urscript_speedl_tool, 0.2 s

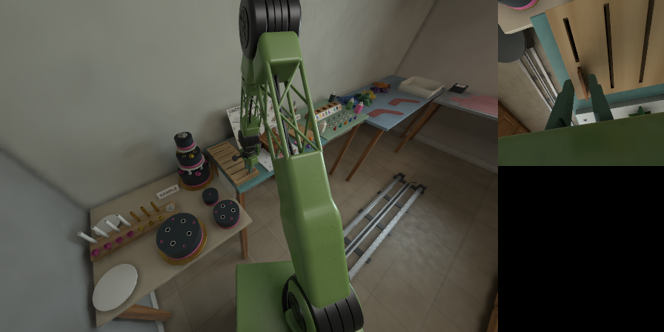R -2 727 675, 0 100 0, -59 0 81, 26. Base. Camera 1633, 0 71 70, 100 0 0

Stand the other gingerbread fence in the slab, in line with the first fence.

speedl(in_tool([0.000, -0.002, 0.003, 0.00, 0.00, 0.00]), a=5)
rq_move(191)
set_base([0.000, 0.000, 0.00])
